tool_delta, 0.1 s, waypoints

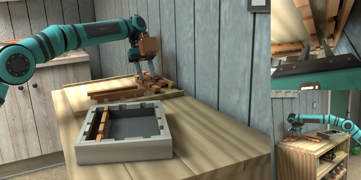R 27 282 1088, 17 87 -47, 94 0 35, 42. Camera 348, -2 30 95, 100 8 0

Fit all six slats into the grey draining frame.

R511500520501500501500
